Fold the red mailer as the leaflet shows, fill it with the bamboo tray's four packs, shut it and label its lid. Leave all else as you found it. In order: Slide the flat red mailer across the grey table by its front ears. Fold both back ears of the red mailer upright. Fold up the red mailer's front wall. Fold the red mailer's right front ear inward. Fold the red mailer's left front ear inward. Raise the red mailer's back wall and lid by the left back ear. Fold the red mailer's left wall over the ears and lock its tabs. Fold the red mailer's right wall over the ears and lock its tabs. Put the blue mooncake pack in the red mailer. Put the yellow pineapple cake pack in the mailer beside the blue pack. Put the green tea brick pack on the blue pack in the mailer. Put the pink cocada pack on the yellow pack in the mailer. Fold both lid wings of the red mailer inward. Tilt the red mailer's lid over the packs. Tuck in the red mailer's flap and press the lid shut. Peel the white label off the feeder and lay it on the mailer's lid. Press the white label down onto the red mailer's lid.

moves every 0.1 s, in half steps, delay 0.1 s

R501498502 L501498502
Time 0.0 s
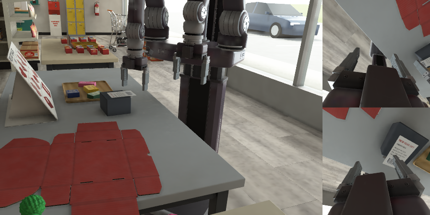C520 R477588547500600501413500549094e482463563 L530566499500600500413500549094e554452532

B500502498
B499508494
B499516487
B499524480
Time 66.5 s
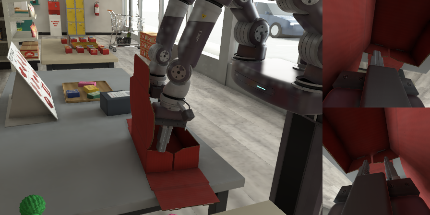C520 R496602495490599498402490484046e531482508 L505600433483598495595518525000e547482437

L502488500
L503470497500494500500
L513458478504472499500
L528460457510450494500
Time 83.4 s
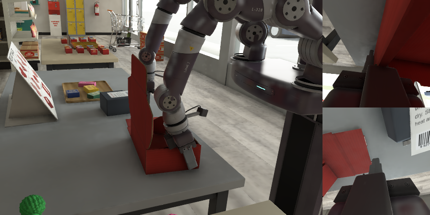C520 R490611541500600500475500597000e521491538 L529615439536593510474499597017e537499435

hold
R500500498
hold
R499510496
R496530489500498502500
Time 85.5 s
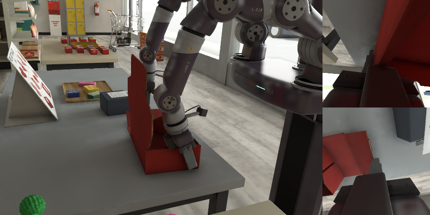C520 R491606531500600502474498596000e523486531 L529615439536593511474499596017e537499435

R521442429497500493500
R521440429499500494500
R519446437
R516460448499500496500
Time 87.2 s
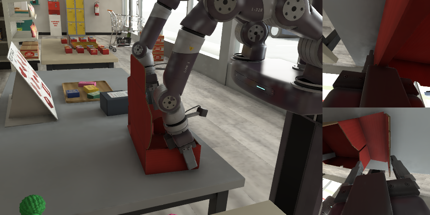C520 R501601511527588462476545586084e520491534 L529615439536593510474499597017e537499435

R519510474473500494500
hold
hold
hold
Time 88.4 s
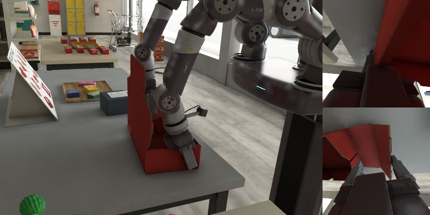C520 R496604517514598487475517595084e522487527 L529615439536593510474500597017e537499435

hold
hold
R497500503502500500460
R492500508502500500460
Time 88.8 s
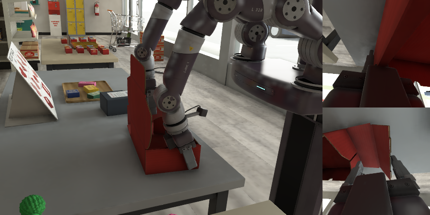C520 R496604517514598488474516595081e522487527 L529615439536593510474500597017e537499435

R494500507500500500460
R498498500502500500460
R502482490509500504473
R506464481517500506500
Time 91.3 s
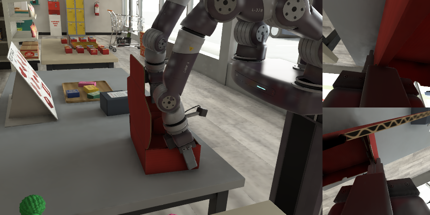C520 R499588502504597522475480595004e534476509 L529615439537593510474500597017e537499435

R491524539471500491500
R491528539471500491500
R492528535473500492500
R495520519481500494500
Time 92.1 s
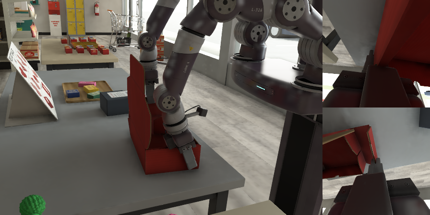C520 R496593513510599499474503597002e528478521 L529615439537593510474500597017e537499435

R501504494497500497540
R501504494497498497540
R500500498498498500540
R502498500500500500540
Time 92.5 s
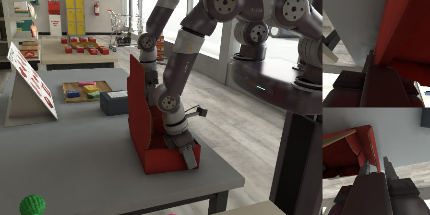C520 R496594512511599498474505596058e528479521 L529615439537593510474500597017e537499435

hold
hold
hold
R500488498
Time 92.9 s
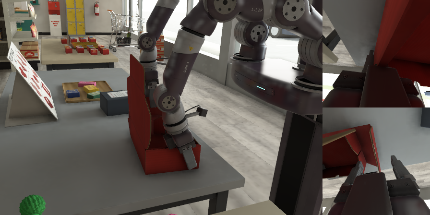C520 R496594512511599498474504597083e528479521 L529615439537593510474500597017e537499435

R500466498
R501446504
R499440514
R495450538502500499500
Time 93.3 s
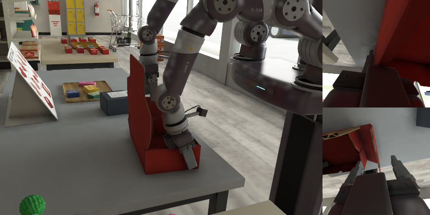C520 R496584514511599498474505596083e532472523 L529615439537593510474500597017e537499435

R487470573506500499500
R484498593509500498500
R483526589507500497500
R489544563507500497500
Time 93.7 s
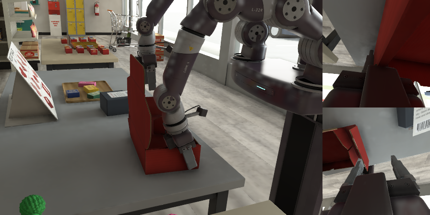C520 R493583530512599502474501597083e531473531 L529615439536593510474500597017e537499435

R495552530
R498542508
R500522500
R500506498500500500500
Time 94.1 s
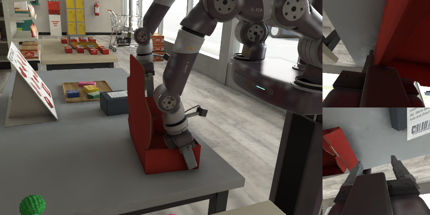C520 R492591534513599504474500597083e527478532 L529615439536593510474500597017e537499435

hold
hold
R507506471497500497500
R516512442493498496500
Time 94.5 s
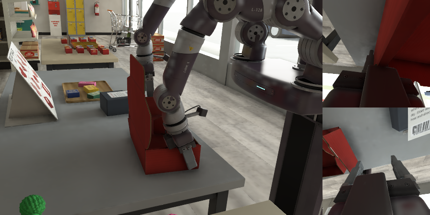C520 R493592532514599503474501597083e526479531 L529615439536593510474500597017e537499435

R519514428487498495500
R521512429483500494500
R524514434475500492500
R528518441467500490500
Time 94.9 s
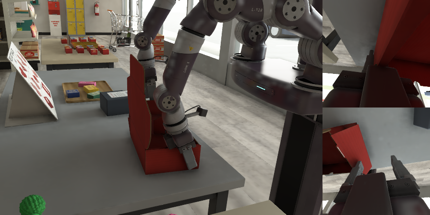C520 R497595518518598491474513596083e526480527 L529615439536593510474500597017e537499435

R531524448462500489500
R529526455458498488500
R528528461454498485500
R523528464456500488500
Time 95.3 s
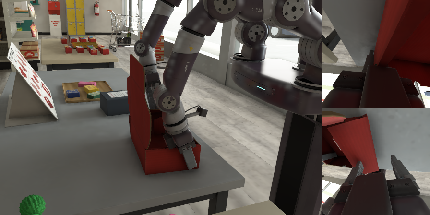C520 R503600508527589464476542587083e522488530 L529615439536593510474500597017e537499435

R514518477471500493500
R506508491
hold
hold
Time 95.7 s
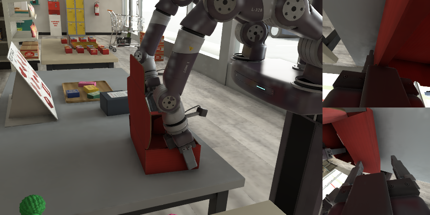C520 R504602505529583453478554581084e520493533 L529615439536593510474500597017e537499435

R502500500500500500470
hold
hold
hold
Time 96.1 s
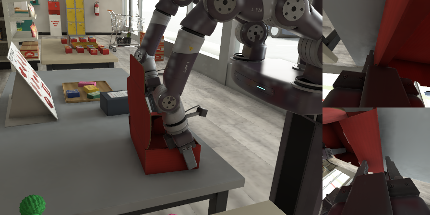C520 R504602505529583452478554581054e520493533 L529615439536593510474500597017e537499435

R503500495
R513496478502500499500
R524492458
R530490452504500501500
R529492453508500502500
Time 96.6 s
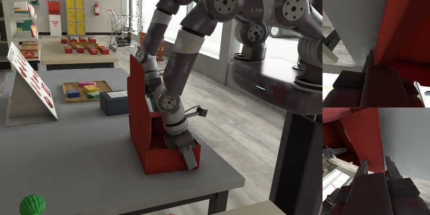C520 R508601500529583453478553582054e522490528 L529615439536593510474500597017e537499435

R528504461522498503500
R523520472538498505500
R513538487554498505500
R504552499561498504500
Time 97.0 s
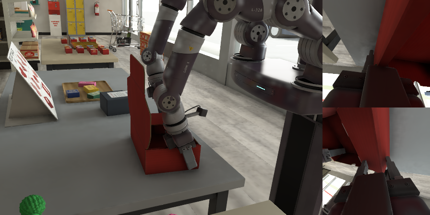C520 R512602494526592472476534591054e525486515 L529615439536593510474500597017e537499435

R491556510552498504500
R480546522538498505500
R483526519519498505500
R492508508508500502500
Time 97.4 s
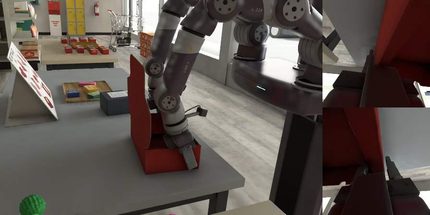C520 R510613496524597505474501596054e523494505 L529615439536593510474500597017e537499436

hold
hold
R504512507500500502460 L508512502502500490523
R507522512500500502460 L508510502
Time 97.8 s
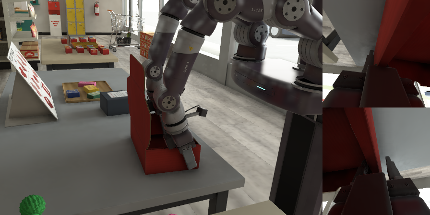C520 R510613497524597507474500597054e523494505 L529615439536593510474500597017e537499436

R509520512500500500460 L510500502
R506508510500500498474 L508486500502500490500
L503460497500500500500
L493434494497500514500
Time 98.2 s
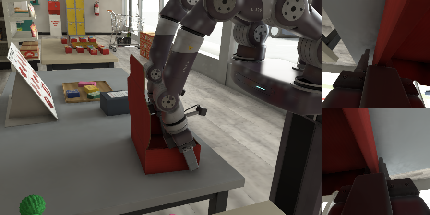C520 R510616498523597506474501597015e523495506 L529613439538592510474500597040e538496435

L483416492494500525500
L480410489491500531500
L482424490492500527500
L487444493495500519500
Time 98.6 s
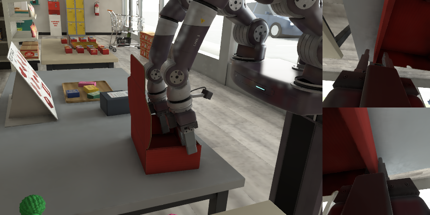C520 R511616498523597506474500597013e523495506 L526596437519598505474500597040e549477437

L493470496498500510500
hold
hold
hold
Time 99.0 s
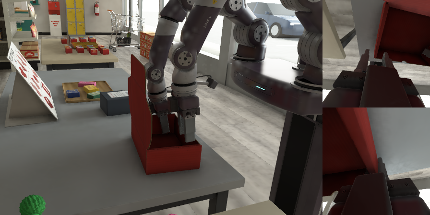C520 R511616498523597506474500597013e523495505 L524591436513599504474500597040e551474437

hold
hold
hold
hold
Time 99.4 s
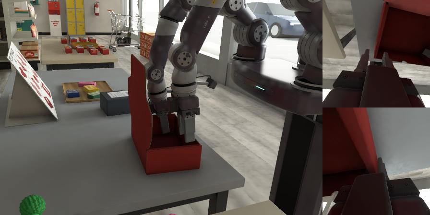C520 R511616498523597506474500597013e523495505 L524591436513599504474500597040e551474437

hold
R510500500505500479507
R518498504511500462500
R514504503509500469500
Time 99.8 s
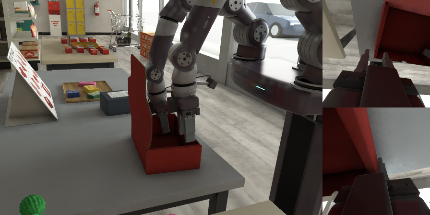C520 R512616498532594509474500597014e521499505 L524591436513599504474500597040e551474437

R510512502504500484500 L502500500
R508520502
R507522504
L498500500
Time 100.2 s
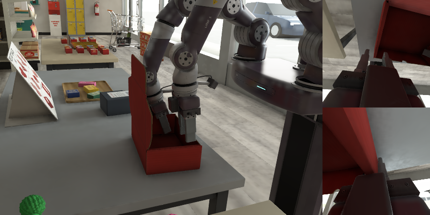C520 R512616499536593510474500597014e520500505 L525591436513599504474500597040e551474437

hold
R508518502503500488507
hold
hold
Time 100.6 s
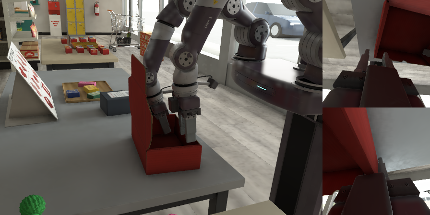C520 R512616498536593510473500596014e520501505 L525591436513599504474500597040e551474437

hold
R507518504503502486526
hold
hold
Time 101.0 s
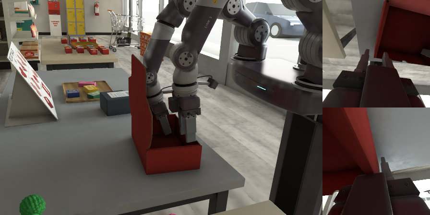C520 R512616498536593510474500597040e520501505 L525591436513599504474500597040e551474437

R507516504
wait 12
R507512504
R507506504
R505490503502500490500
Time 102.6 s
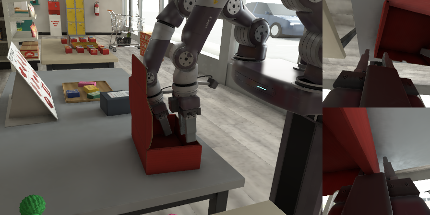C520 R512616498536593510474500597040e520501505 L525591436513599504474500597040e551474437

R501466502500500498500
R494432499498500510500
R487400495494500525500
R485398494493500531500
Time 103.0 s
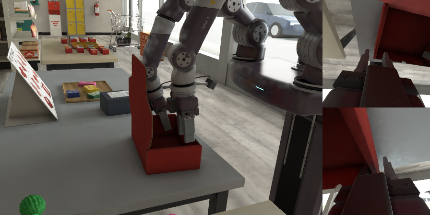C520 R511607498531595509474500597040e526487507 L524591436513599504474500597040e551474437

R486418497492500527500
R490448498494500517500
hold
R500494500
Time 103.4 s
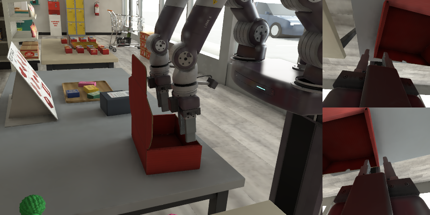C520 R508592497513599503474500597040e534475510 L525591436513599504474500597040e551474437

hold
hold
hold
hold
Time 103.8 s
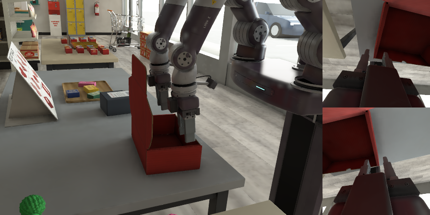C520 R508591497514599504474500597040e534475510 L524591436513599504474500597040e551474437

R503500503
hold
hold
hold
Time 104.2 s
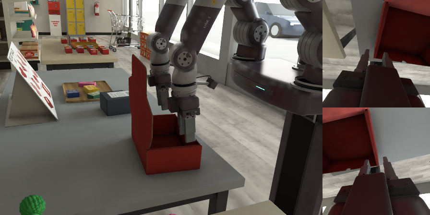C520 R508592498514599504474500597040e534475510 L524591436513599504474500597040e551474437

R502498500500500500460
hold
hold
hold
R495502497
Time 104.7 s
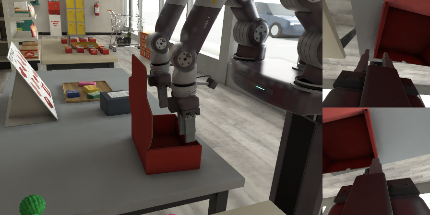C520 R508591498514599504474500597000e534475510 L524591436513599504474500597040e551474437

R481506492501500496500
R472510489503500495500
R470512489504500493500
R474514490501502494500
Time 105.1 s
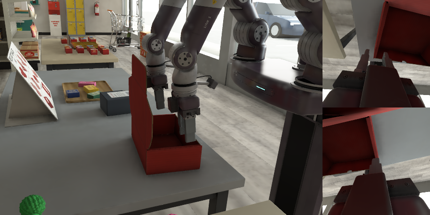C520 R504593496517598505474499597000e530480508 L524591436513599504474500597040e551474437

R483520494
R492520498500500498500
R498518500
R502516500 L502498500
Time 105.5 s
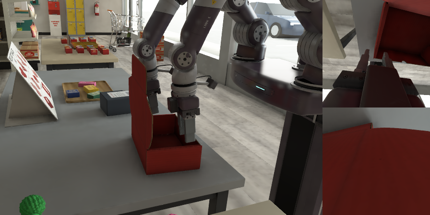C520 R500597495520598506474499597000e526485507 L524591436513599504474500597040e551474437

R502516500
R502518500
hold
hold
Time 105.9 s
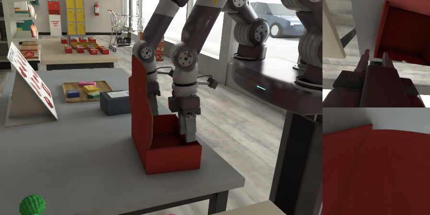C520 R500598494520598506474499597000e526486507 L525590436513599504474500597040e551474437

hold
R501520502
hold
R501522502
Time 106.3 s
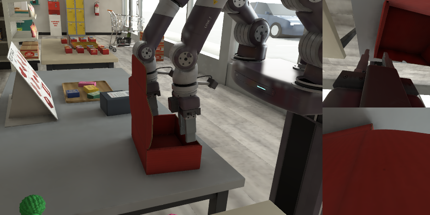C520 R500598494520598506474499597000e526486507 L525591436513599504474500597040e551474437

hold
hold
hold
hold
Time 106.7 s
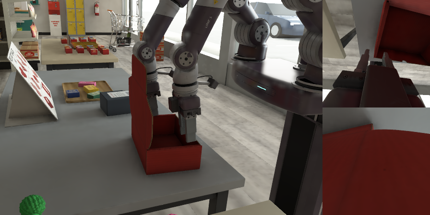C520 R500598494519598506474499597000e526486507 L525591436513599504474500597040e551474437

R501504502
R501486502
R503468503
R506458501
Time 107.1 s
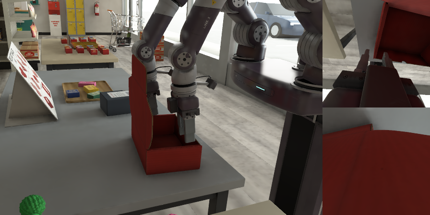C520 R500597495520598506474499597000e526485507 L524591436513599504474500597040e551474437

R506470501
R504488501
R502498500500500500500
hold
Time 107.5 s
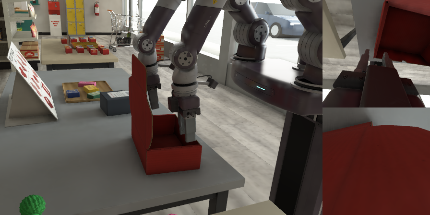C520 R500592495520598506474500597000e529481508 L525591436513599504474500597040e551474437

R502500500500500500540
hold
hold
hold
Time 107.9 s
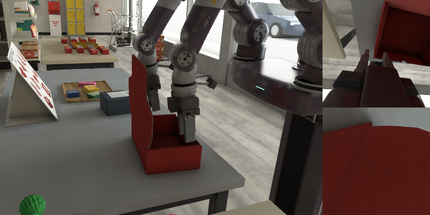C520 R500592495520598506474500597040e529481508 L524591436513599504474500597040e551474437

R501498502 L502498499
R508496520499500504500 L512496484500500502500
R515494542499502506500 L522494468499500504500
R525488569498502510500e511462542 L537492449499502506500e511494486
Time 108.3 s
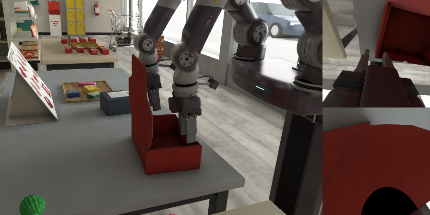C520 R501592499518598505475500597040e530478511 L526590433512599504474499597040e553472435

R530486589497502514500 L545488432496502507500
R535484598497502514500 L548486425496502509500
R534486600497502514500 L551488424496502509500
R534484600497502514500 L551488424496502509500
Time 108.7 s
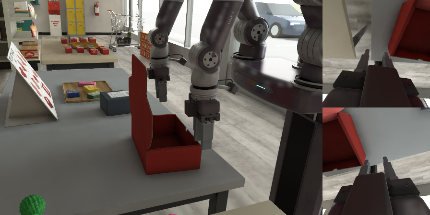C520 R508589518508600501477501597040e535469523 L536588418506600502476500597040e560468426

R533484596499502514500 L548488427496502509500
R526486580500500510500 L541490440
R521492558501500506500 L531492456497500503500
R511496533501500504500 L516496475
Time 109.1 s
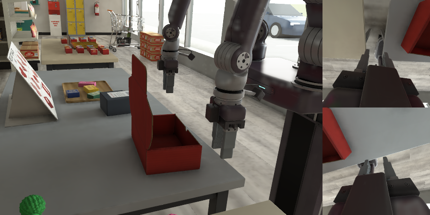C520 R513586535501600499477501597040e540464534 L544586406501600500477500597040e567465418

hold
hold
hold
hold
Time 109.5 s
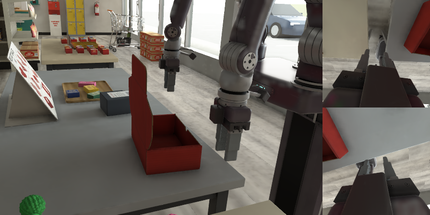C520 R514586536500600500477500597040e541464535 L545586405501600500477500597040e568465418

hold
B500498502
B500491510
B500480522
B500469534
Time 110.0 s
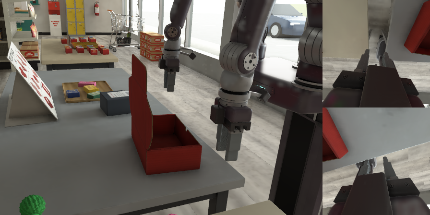C520 R512586536500600500475500597040e539464537 L546586405500600500475500597040e569465420

B500460544
R500500506 B501451553
B502444562
B502438568
